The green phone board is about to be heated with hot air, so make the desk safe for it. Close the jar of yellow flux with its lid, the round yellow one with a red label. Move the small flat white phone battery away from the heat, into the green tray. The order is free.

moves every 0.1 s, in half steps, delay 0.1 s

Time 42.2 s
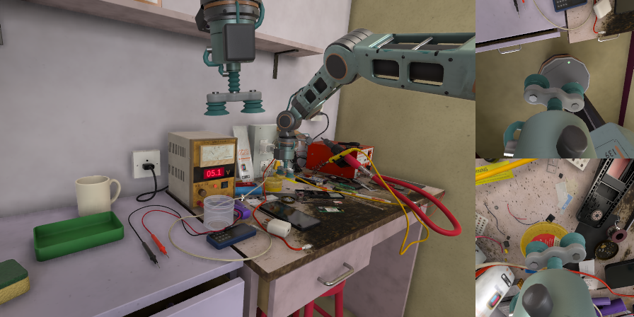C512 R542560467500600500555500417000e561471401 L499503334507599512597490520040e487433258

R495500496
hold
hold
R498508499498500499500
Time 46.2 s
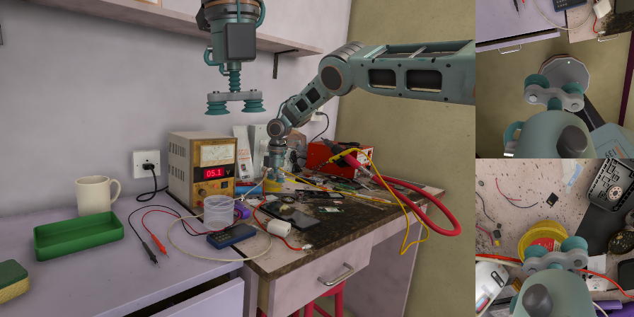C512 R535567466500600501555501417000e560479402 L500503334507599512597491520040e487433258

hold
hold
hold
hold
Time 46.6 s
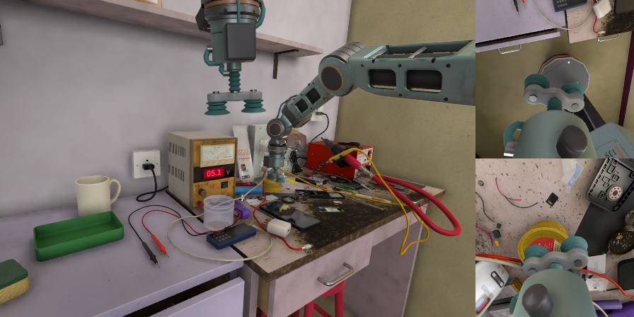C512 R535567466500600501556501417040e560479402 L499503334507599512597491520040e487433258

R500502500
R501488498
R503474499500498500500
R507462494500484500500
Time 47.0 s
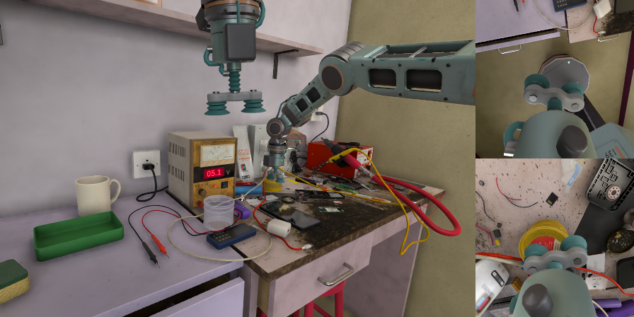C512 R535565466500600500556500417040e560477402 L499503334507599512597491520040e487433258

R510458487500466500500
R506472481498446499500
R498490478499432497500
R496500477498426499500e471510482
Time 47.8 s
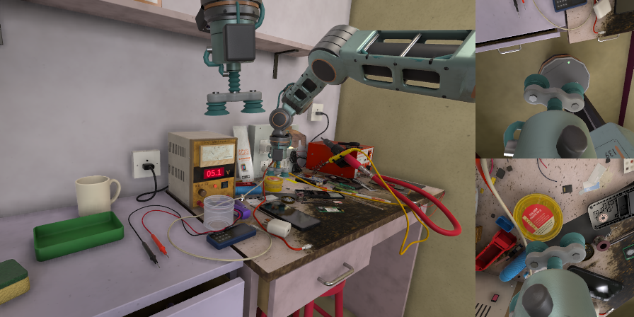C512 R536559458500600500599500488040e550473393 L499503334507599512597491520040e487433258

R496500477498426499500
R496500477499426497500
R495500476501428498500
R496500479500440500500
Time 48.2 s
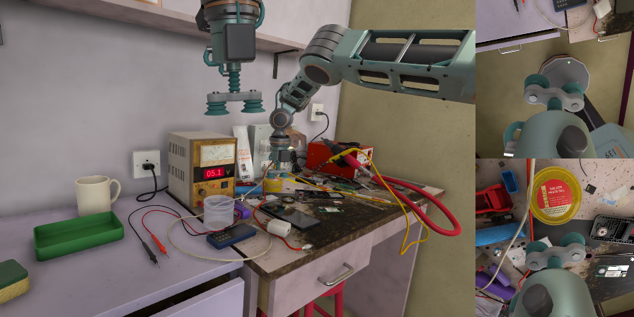C512 R535559453500600500590500543040e543475388 L499503334507599512597491520040e487433258

R497500486498456499500
R500500494498476499500e499496497
R501500498
R500498500500498500500
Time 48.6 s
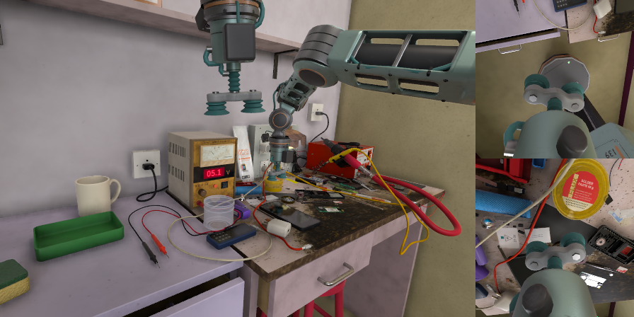C512 R534559450500600500575500566040e542475386 L499503334507599512597490520040e487433258

hold
hold
R503512499
R503528497
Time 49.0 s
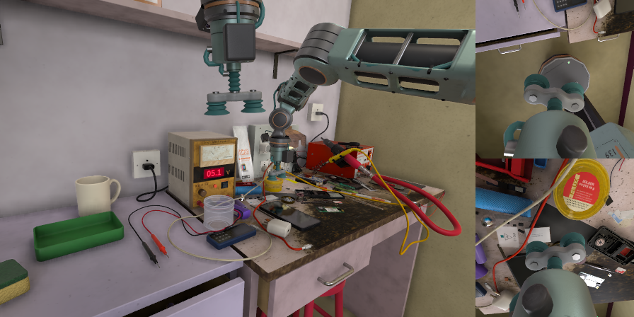C512 R534559450500600500575500566040e542475386 L499503334507599512597490520040e487433258

R505546493
R504556491500500500460
R499552491
R496538494
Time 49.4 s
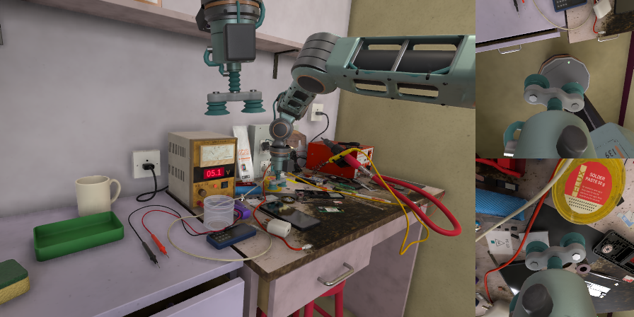C512 R535569449500600500575500566040e541482386 L499503334507599512597491520040e487433258

R495522496
R498514499
hold
hold
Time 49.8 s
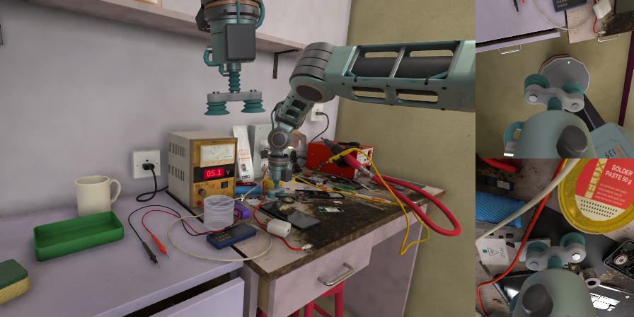C512 R534573448499600499575501566000e541484387 L499503334507599512597491520040e487433258

hold
R502496501506500490500
R505488504512500481500
R510484508517500474500
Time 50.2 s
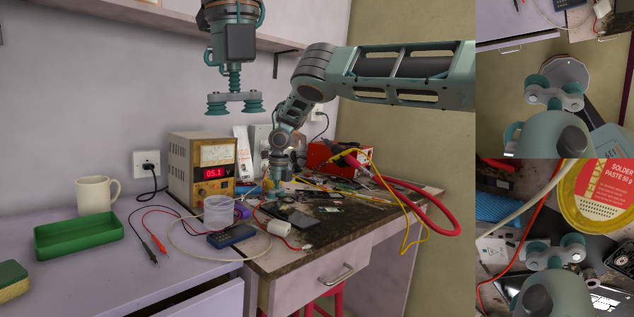C512 R535573448502600501575498566000e539483385 L500503334507599512597491520040e487433258

R514482512518500471500
R516484513518500471500
R517486516517500474500
R518490514512500481500
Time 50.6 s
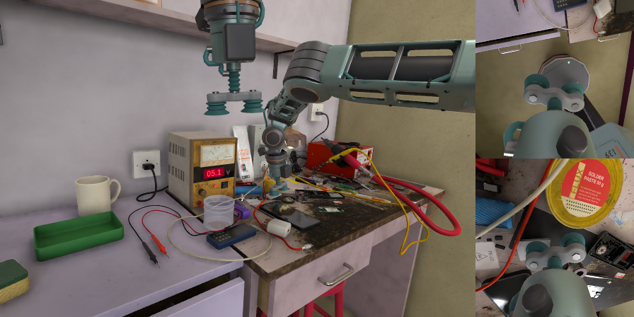C512 R538569451520597511573478565000e535485380 L499503334507599512597491520040e487433258

R517492511
R512488507505500498500
R509478504504500506500
R509466499502498512500
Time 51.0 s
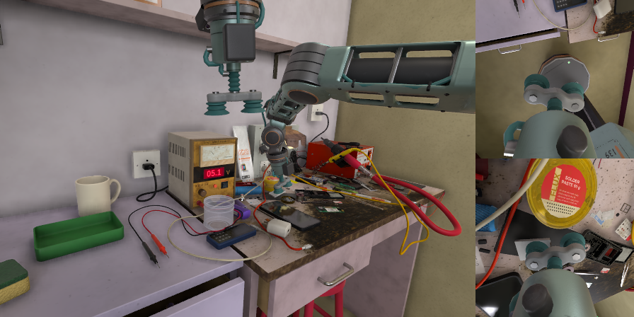C512 R541567453523596515572473564000e535483379 L499503334507599512597491520040e487433258

R512458498500498515500e504466500
R512462498498500514500e509470506
R509470499500500511500e507478505
R504484500502498505500e502490501
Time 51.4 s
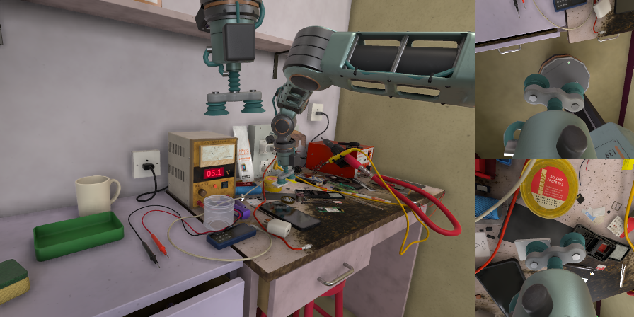C512 R543559453511599513575483565000e536476380 L499503334507599512597490520040e487433258

R503494499e498502499
hold
hold
hold
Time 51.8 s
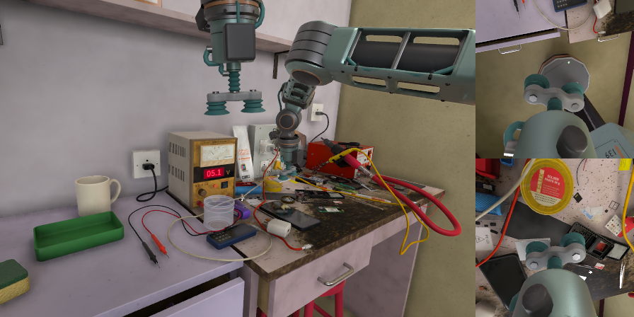C512 R543557453508599513574485565000e536476380 L499503334507599512597490520040e487433258

R501500503e510472506
Re521446511
R502498501503502497500e526440511
Re535430514
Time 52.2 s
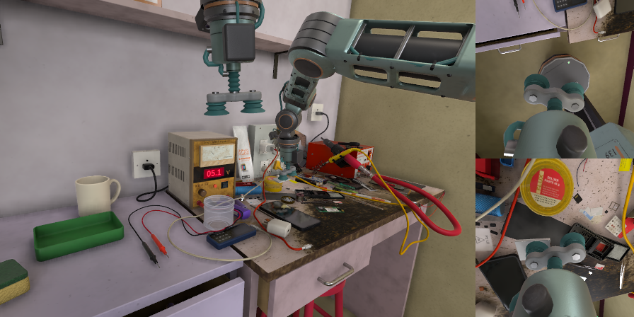C512 R544558453508599513574485565000e540468382 L499503334507599512597491520040e487433258

Re539438516
Re547440522
R500500500e569420532
Re557446525
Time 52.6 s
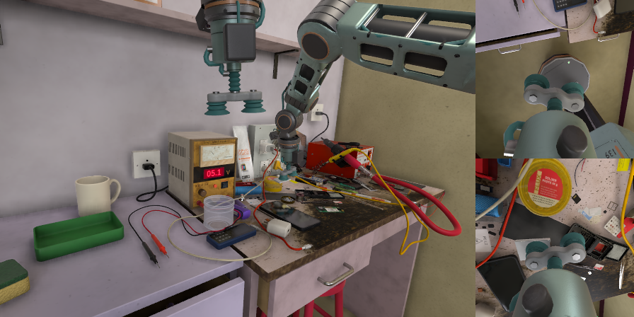C512 R543558453508599513575486565000e550456386 L499503334507599512597490520040e487433258

Re543472522
R498500499e544480524
R498502499502502494500e545488527
Re547494528
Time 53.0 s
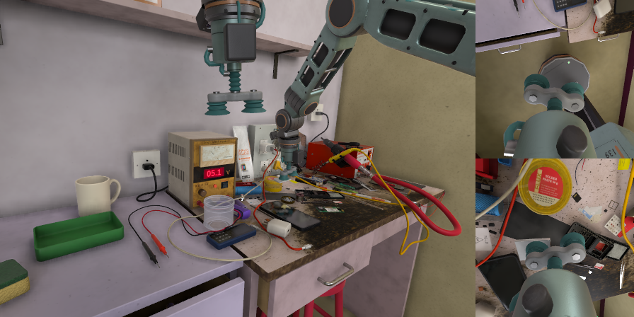C512 R543557453508599513574485565000e562451393 L499503334507599512597490520040e487433258

R500498496503500499500e540494523
R491494485503498503500e526486506
R477490471505494509500e514476493
R460482449508490518500e518460483
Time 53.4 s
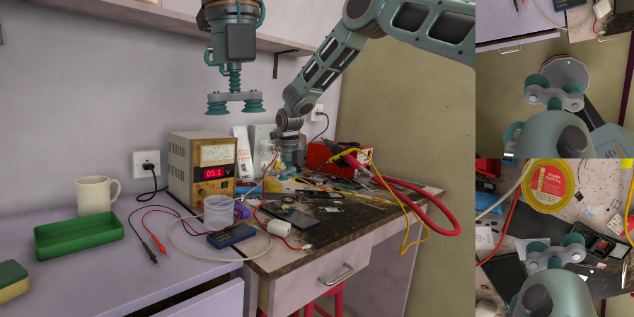C512 R542557451505599513574487566000e569448396 L500503334507599512597491520040e487433258

R446476432510488528500e524450479
R439472421511486532500e526452478
R436472418511484532500e524458479
R432472418512484533500e518466482
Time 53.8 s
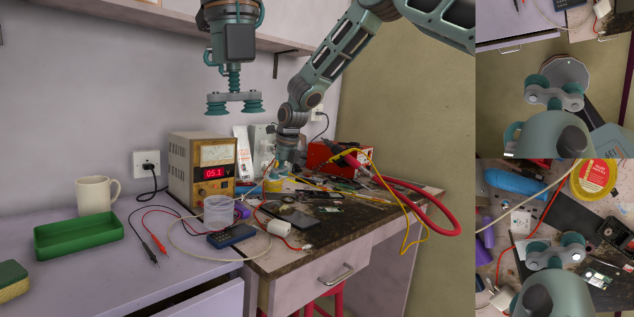C512 R530552436482597518569499573000e576438392 L500503334507599512597490520040e487433258

R431474420513486531500e511472483
R431476420514486529500e500480483
R428478421514486529500e486488481
R423480425514486525500e472494480
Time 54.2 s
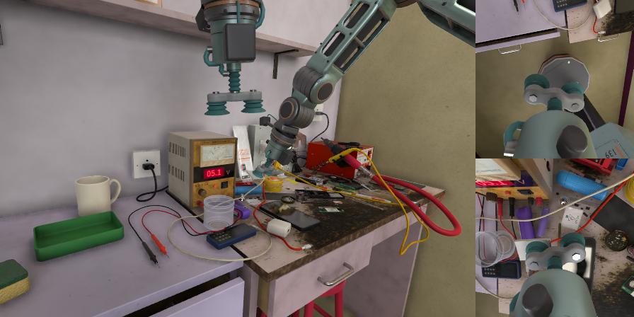C512 R515546418456587522559509581000e577434389 L499503334507599512597491520040e487433258

R417484427512486522500e456498476
R414490430514486519500e442504472
R412494434514488514500e436508467
R410498440513490510500e430512461
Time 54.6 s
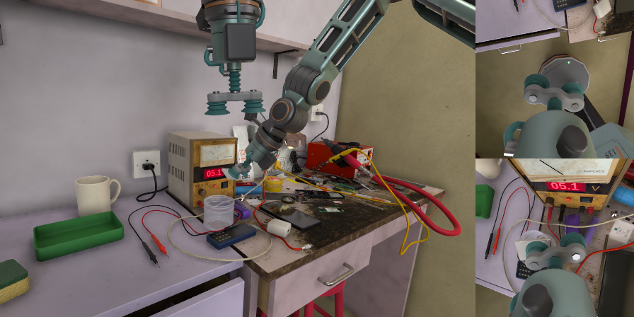C512 R497543403440577523547511587000e567435384 L499503334507599512597491520040e487433258

R406502444512490507500e424518454
R402508449512488503500e423522451
R402512454512488498500e423528449
R402516460509490493500e426532448
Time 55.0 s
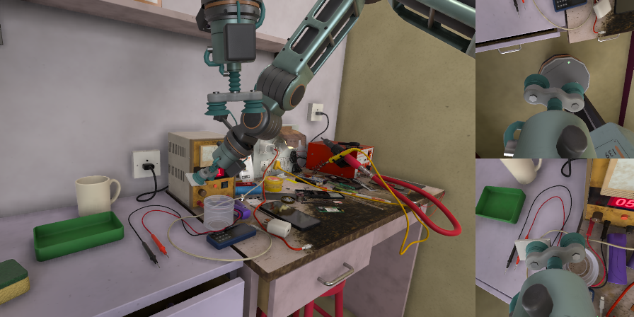C512 R477544391434572522537507592000e551440376 L499503334507599512597491520040e487433258

R400518466508490490500e428540449
R398522469507490488500e430548450
R397526473506490485500e433560451
R398530480506490481500e435572452
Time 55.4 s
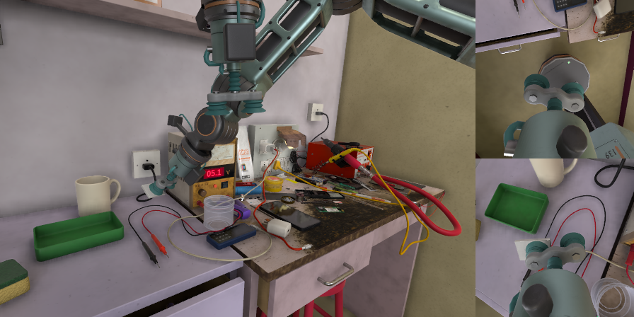C512 R455548383438576518528501596000e537451366 L499503334507599512597491520040e487433258

R399532483505490478500e437586453
R401532483504490480500e443600455
R411530485503492482500e450610454
R435520491503494486500e465594460
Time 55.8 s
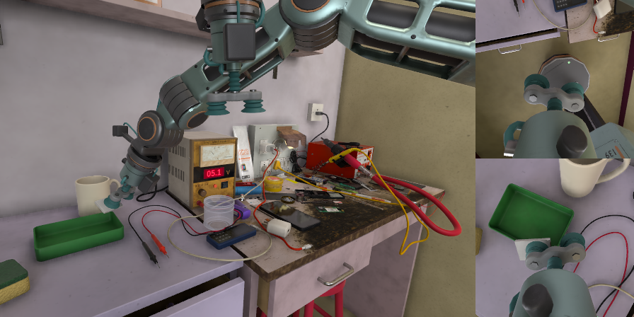C512 R433555380448585513519497598000e525472358 L499503334507599512597491520040e487433258

R461510495503498493500e482566471
R484504498503500497500e493532484
Re498506495
hold
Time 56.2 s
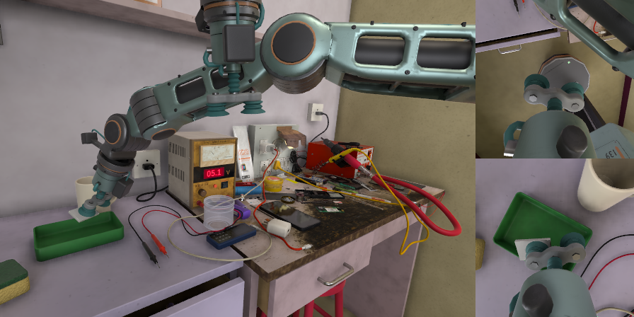C512 R426558378452587511516496599000e522481355 L499503334507599512597491520040e487433258

R501502503506504500500
hold
hold
R498510499503502497500
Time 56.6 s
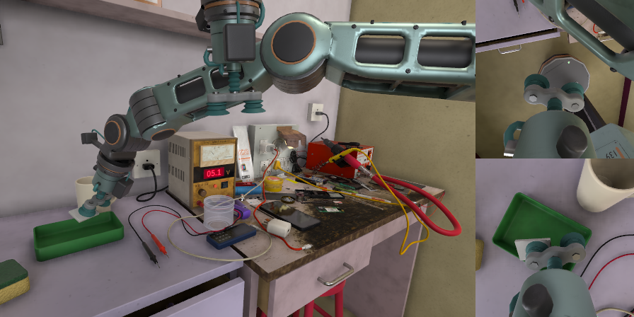C512 R426558379452587512516495599000e522481354 L499503334507599512597490520040e487433258

R497524497505504493500
R497538497506504491500
R494544498505502493500
R494540498
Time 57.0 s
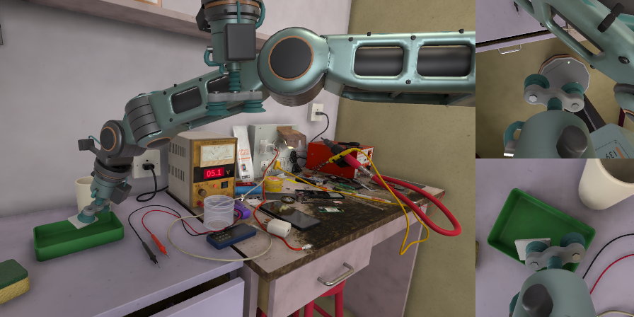C512 R425564378456589513517494598000e521492351 L499503334507599512597491520040e487433258

R497530501
R499520502
R500514500500500500530
hold
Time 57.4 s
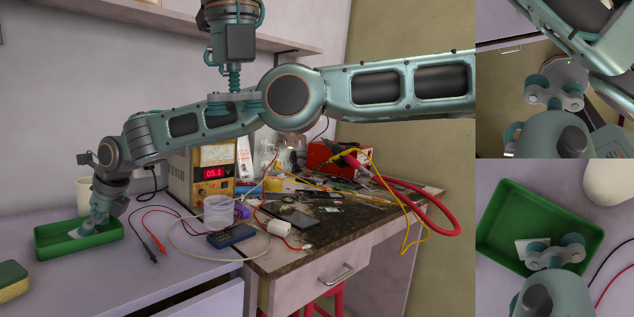C512 R425570378456589512516494598000e521500351 L499503334507599512597491520040e487433258

R500502500
R500500500
R500500500504502500500
hold
